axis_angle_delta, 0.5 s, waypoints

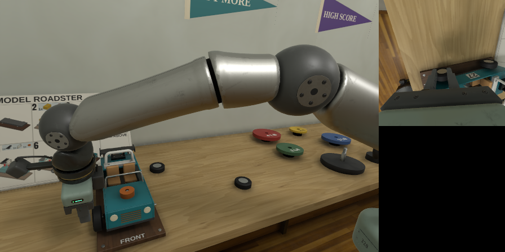R 765 37 921, 14 -26 -96, 47 -83 30, 24. Base. Camera 504 402 1250, 10 -95 -31, -99 -11 3

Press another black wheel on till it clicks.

position: 0.4 -0.8 -2.7; rotation: -0.58 -0.79 0.19 0.4; gripper: 0.0
base: 0.0 0.0 0.0
